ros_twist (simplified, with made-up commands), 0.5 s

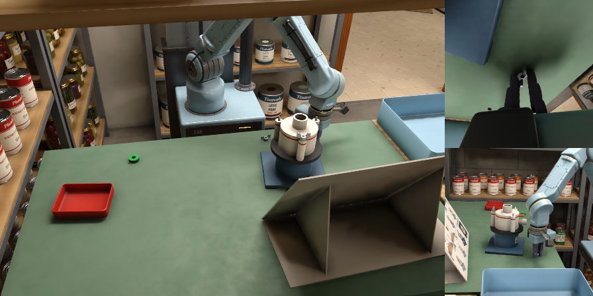R 487 276 14, 0 -1 -100, -86 -51 1, 13. Base. Camera 1390 -173 721, -78 14 -61, 17 98 1

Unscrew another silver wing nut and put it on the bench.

twist: {linear: {x: 0.000, y: 0.000, z: -0.001}, angular: {x: 0.00, y: 0.00, z: 0.00}}
gripper: {position: 0.024}
cmd_vel: {linear: {x: 0.000, y: 0.000}, angular: {z: 0.000}}
